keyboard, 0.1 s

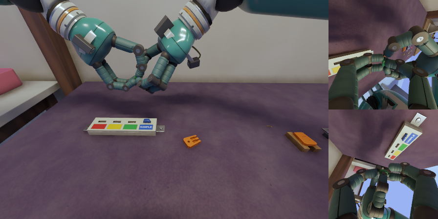R -59 120 283, -71 71 -1, 26 25 -93, 22, tips 0 -21 129, 12 18 131, -12 20 131. L -59 119 280, 71 70 -1, 70 -72 1, 1, tips 0 11 130, 12 -7 131, -12 -7 130. Base. Head 0 36. Camera 240, 0 59 81, 100 0 0

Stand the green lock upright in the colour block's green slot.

R> d3 r2 s1 x1 L> a3 r3 e1 x1
